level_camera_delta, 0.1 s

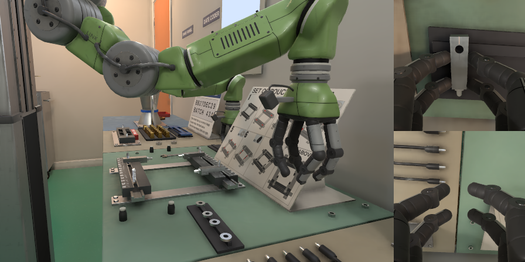R 180 145 430, 0 100 0, -41 0 91, 20, tips 18 -18 146, 18 18 146, -18 18 147, -18 -18 147. L 139 246 1020, 0 100 0, -37 0 93, 18, tips 18 16 147, 18 -17 148, -18 -16 148, -18 17 147. Base. Camera 273, 0 18 98, 100 -1 0

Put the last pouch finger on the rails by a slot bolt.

R500500500500500500500t500500500i500500500m500499500r500500500 L500501500500500500482t500483492i500525488m500523488r500477489 B500500500
